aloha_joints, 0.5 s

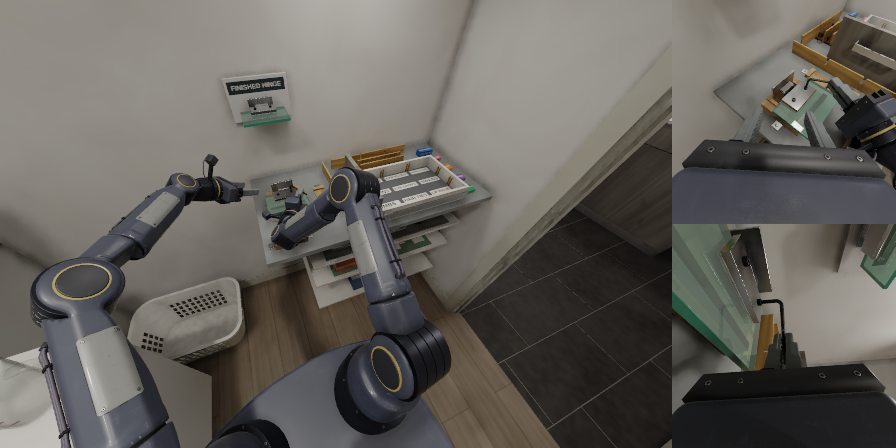R joints 2 63 12 89 34 -84 49, 691 -246 97, 81 -58 -1, 0 -2 100, 4. L joints -1 68 32 45 -3 40 122, 736 -73 152, 39 -74 -55, -88 -47 0, 60. Torso joints 542. Base. Head -29 48. Camera 43 -39 654, 58 -33 -74, -49 -87 0
[-0.023, 1.180, 0.559, 0.785, -0.053, 0.702, 2.122, 0.54, 0.039, 1.101, 0.215, 1.551, 0.588, -1.463, 0.857, 0.04, 0.542, 0.000, 0.000, 0.000, -0.509, 0.835]

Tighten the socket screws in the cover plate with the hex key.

[-0.023, 1.180, 0.559, 0.785, -0.053, 0.702, 2.122, 0.54, 0.002, 1.145, 0.236, 1.479, 0.688, -1.532, 0.805, 0.00, 0.542, 0.000, 0.000, 0.000, -0.509, 0.835]
